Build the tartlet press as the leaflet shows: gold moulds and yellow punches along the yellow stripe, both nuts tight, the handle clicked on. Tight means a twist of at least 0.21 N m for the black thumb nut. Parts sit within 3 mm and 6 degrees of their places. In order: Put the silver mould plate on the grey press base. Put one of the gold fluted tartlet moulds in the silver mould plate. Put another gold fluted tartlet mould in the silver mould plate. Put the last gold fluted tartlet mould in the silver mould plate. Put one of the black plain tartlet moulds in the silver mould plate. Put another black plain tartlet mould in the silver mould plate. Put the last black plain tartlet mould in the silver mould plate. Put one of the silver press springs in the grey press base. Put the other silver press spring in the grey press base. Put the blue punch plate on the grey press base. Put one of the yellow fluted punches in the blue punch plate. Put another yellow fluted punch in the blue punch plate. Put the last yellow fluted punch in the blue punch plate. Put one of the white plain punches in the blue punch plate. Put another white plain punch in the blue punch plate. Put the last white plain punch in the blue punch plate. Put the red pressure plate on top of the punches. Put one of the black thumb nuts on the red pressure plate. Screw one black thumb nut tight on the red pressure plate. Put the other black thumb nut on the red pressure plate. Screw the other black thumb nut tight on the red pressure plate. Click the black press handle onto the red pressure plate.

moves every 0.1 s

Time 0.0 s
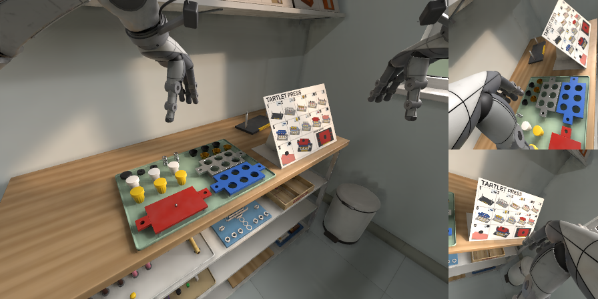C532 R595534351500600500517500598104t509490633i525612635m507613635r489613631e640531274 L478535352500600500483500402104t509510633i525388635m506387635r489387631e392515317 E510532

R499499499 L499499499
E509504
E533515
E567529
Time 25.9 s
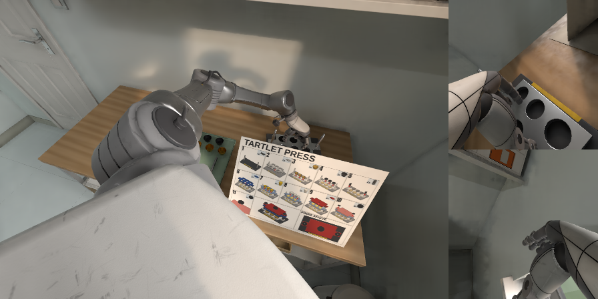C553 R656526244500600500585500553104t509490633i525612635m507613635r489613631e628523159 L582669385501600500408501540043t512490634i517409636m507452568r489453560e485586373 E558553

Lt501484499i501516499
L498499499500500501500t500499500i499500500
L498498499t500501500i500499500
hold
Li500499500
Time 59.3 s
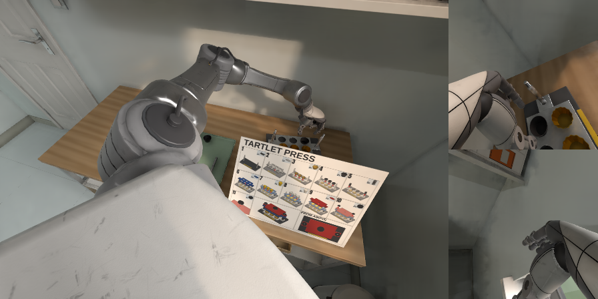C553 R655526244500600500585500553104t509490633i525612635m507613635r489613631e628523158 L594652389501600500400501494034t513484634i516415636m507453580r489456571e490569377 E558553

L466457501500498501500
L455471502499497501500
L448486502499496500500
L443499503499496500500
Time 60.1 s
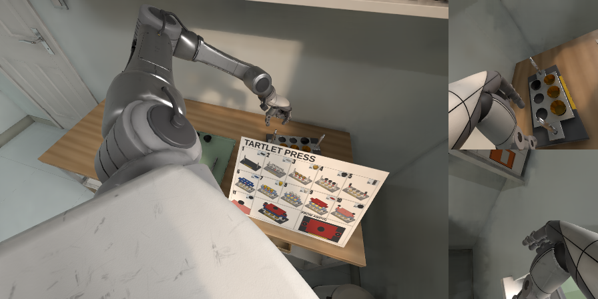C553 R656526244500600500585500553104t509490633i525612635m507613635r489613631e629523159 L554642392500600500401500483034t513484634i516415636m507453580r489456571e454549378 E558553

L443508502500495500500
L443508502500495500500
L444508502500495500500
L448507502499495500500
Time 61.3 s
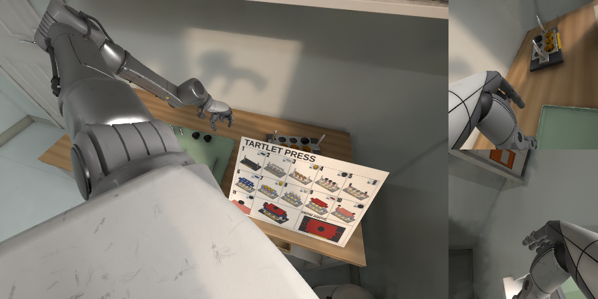C553 R656526245500600500585500553104t509490633i525612635m507613635r489613631e629523159 L497651396500600500408500462034t513484634i516415636m507453580r489456571e414544359 E558553

L454521502500492500500
L462528501500493500500
L477531500
L491524499
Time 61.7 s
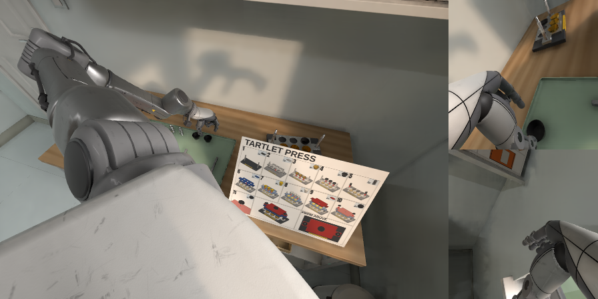C553 R656526245500600500585500553104t509490633i525612635m507613635r489613631e629523159 L482662397500600500411500454034t513484634i516415636m507453580r489456571e405555352 E558553

L498511499
hold
hold
hold
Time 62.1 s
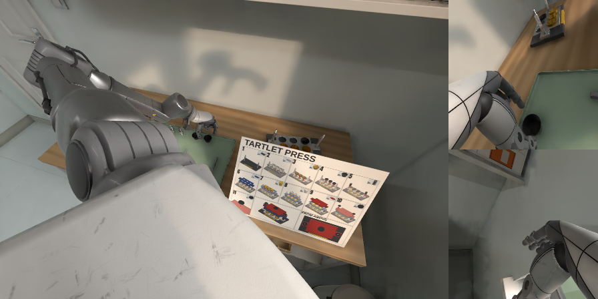C553 R656526245500600500585500553104t509490633i525612635m507613635r489613631e629523159 L481665397500600500411500454034t513484634i516415636m507453580r489456571e404558351 E558553

hold
L498505500501499500500
L498510500t500499500i500503500
L498512499t501496500i500506500
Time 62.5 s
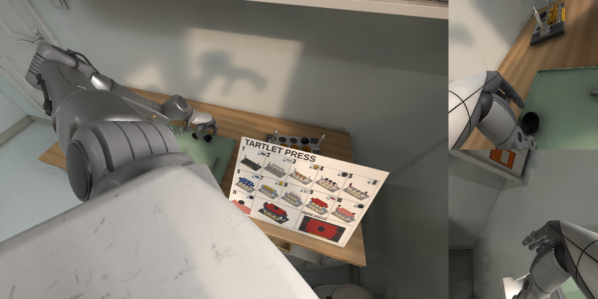C553 R656526245500600500585500553104t509490633i525612635m507613635r489613631e629523159 L481667397500600500412500453033t513484634i516416636m507453580r489456571e404560351 E558553

L499509499500500500500t501492500i500509500
L500505498t502490500
L500501499t502491500i500507499
L500499499t500499500
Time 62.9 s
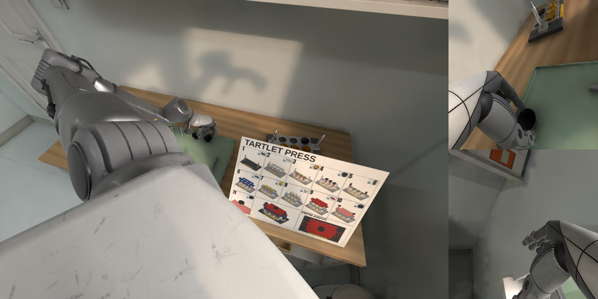C553 R656526245500600500585500553104t509490633i525612635m507613635r489613631e629523159 L481670397500600500412500453021t514475634i516423636m507453580r489456571e405563350 E558553

Lt500497499i501510498m500500498r500500498
L500496499t500492497i501513497m500500496r500500497
L501485499t500490498i501510498r500500497
L505473499500499500500t501487498i501510498m500500497r500500497
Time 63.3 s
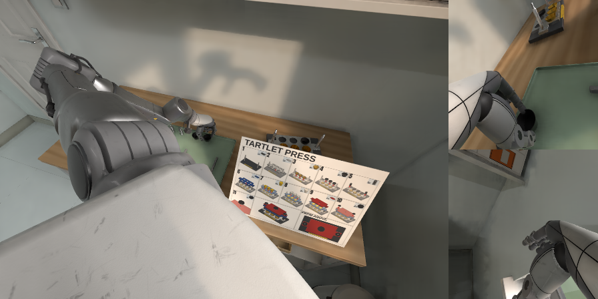C553 R656526245500600500585500553104t509490633i525612635m507613635r489613631e629523159 L481669397500600500412500453020t514476634i516428635m507453577r489456569e404561351 E558553

L517465498500496500500t501488498m500500497r500500497
L531463496500493500500t500489498m500500497r500500497
L541470496500492500500t500489498m500500497r500499497
L544479497500492500500t500489498m500500497r500499497
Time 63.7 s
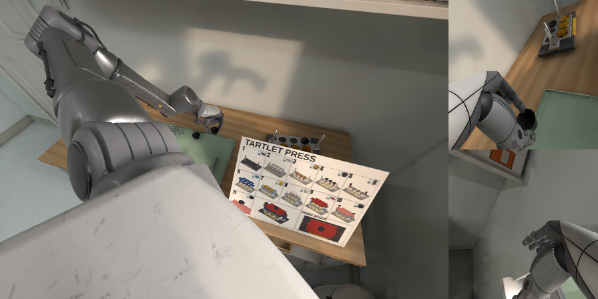C553 R656526245500600500585500553104t509490633i525612635m507613635r489613631e629523159 L493655396500600500416500446019t514475634i516427635m507453572r489456564e414544360 E558553

L546483498500492500500t500489498m500500497r500499497e533489521
L548484497501492500500t500489498m500500497
L549486494500494500500t500489498m500499498r500499498
L552485494500496500500t500489498m500499498
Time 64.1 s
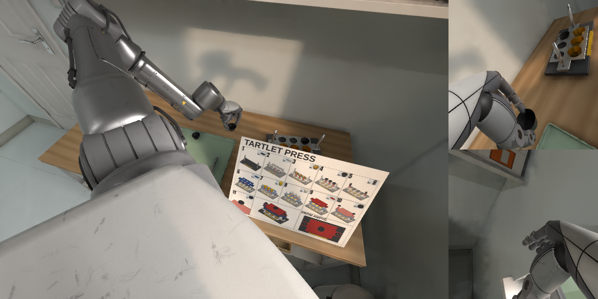C553 R656526245500600500585500553104t509490633i525612635m507613635r489613631e629523159 L512649396500600500423500436019t514475634i516427635m507453569r489455561e425542367 E558553

L553485494500497500500t500489498m500499499r500499499
L554485495501498500500t500489498
L555485495501498500500t500489498
L554485496t500489498
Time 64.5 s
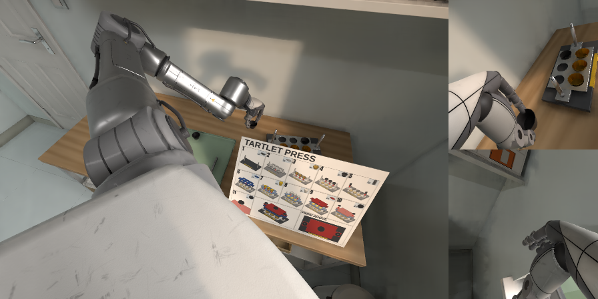C553 R656526245500600500585500553104t509490633i525612635m507613635r489613631e629523159 L535643394500600499425500433020t514475634i516427635m507452568r489454560e436553372 E558553

L553485496t500489498
L553485496t500489498
L553485495501499500500t500489498e544522510
L553487496t500489498e548518509
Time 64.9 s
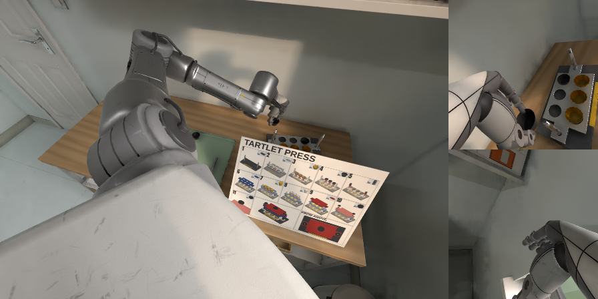C553 R656526245500600500585500553104t509490633i525612635m507613635r489613631e629523159 L557637393499600500426499433020t514475634i516427635m507452568r489454560e452563377 E558553

L553496496t500489498e549523505
L550509496t500489498e549528501
L541525496t500489498
L529540497501499499500t500489498
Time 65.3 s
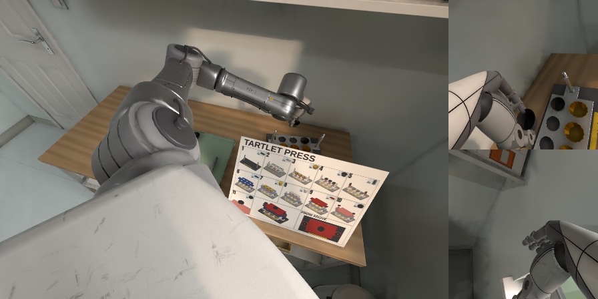C553 R656526245500600500585500553104t509490633i525612635m507613635r489613631e628523159 L578641391499600500426499433020t514475634i516427635m507452568r489454560e471573378 E558553

L517547499t500489498
L507549499t500490498
L501542499t500495499i501505499
L498533499t500501500i500499500
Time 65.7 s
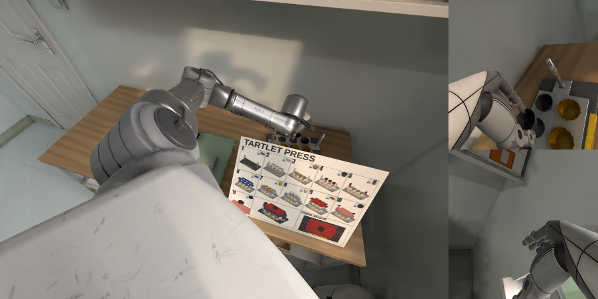C553 R656526244500600500585500553104t509490633i525612635m507613635r489613631e628523159 L584660391499600500427499432020t514475634i516427635m507452568r489454560e478586373 E558553

L498520500
L498510500
Lt500501500i500499500
hold
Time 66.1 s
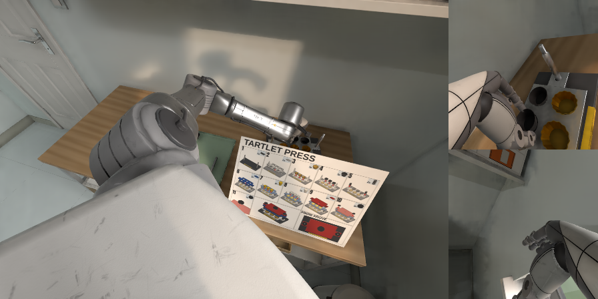C553 R656526244500600500585500553104t509490633i525612635m507613635r489613631e628523159 L583666391500600500427500432023t514477634i516425635m507452568r489454560e479590372 E558553

Lt499505500i500494500m500500501r500500501
Lt499508500i500490500m500501506r500502505
Lr500503507
Lt499503500m500500507r500502507
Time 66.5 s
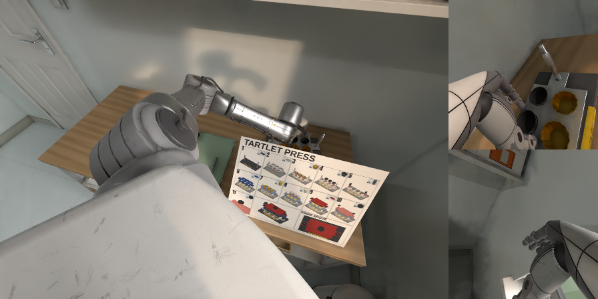C553 R656526244500600500585500553104t509490633i525612635m507613635r489613631e628523159 L583665391500600500427500432032t513483634i516417635m507453572r489455563e478590372 E558553

Lm500500506r500500506
L497493500t500499500m500500505r500500504e501493503
L495484502m500500503
L486482511500502500500
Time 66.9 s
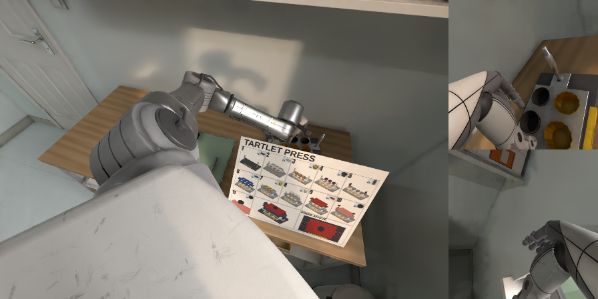C553 R656526244500600500585500553104t509490633i525612635m507613635r489613631e628523159 L583663392500600501427500432034t513484634i516414635m507453579r489457571e477587373 E558553

L471488523499504500500
L461495532499505500500
L457498536500505500500m500500501
L456500536500505500500
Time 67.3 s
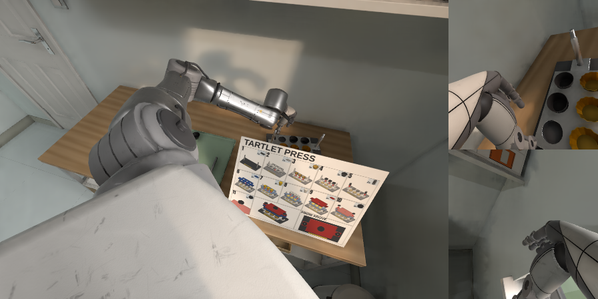C553 R656526244500600500585500553104t509490633i525612635m507613635r489613631e628523159 L569660404500600500422500437034t513484634i516414635m507453580r489457571e466579375 E558553

L457500536500505500500e478476504
L456500535500505500500
L455499533500505500500
L452499529500506500500
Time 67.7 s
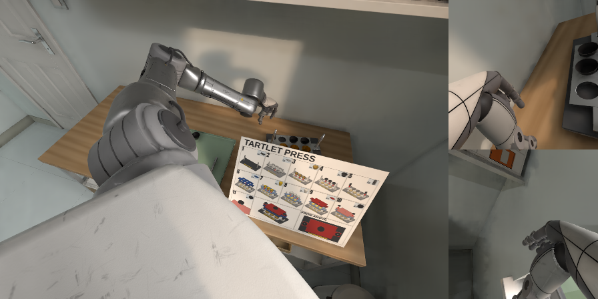C553 R656526245500600500585500553104t509490633i525612635m507613635r489613631e628523159 L550661419500600500418500443034t513484634i516414635m507453580r489457571e455569376 E558553

L450499525500506500500
L447499519500506500500
L445500512500506500500
L445500504500506500500
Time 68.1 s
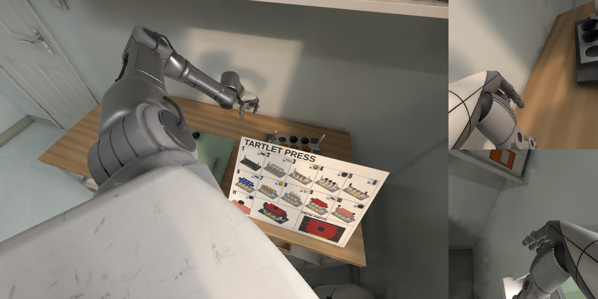C553 R656526244500600500585500553104t509490633i525612635m507613635r489613631e629523159 L529661428500600501413500451034t513484634i516414635m507453580r489457571e447559376 E558553

L445500496500506500500
L445500488500506500500
L446500481499506500500
L448500475499506500500
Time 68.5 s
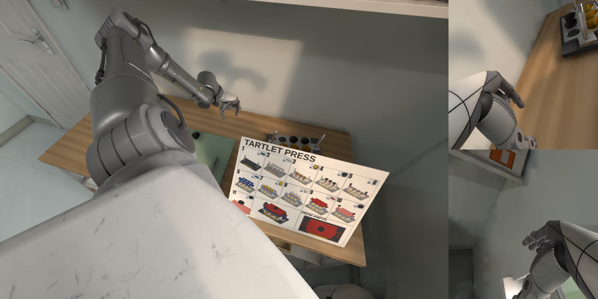C553 R656526245500600500585500553104t509490633i525612635m507613635r489613631e629523159 L509661426500600501409501458034t513484634i516414635m507453580r489457571e437549373 E558553

L450500471499505500500
L451501468499505500500
L452501467500505500500
L453501467500506500500
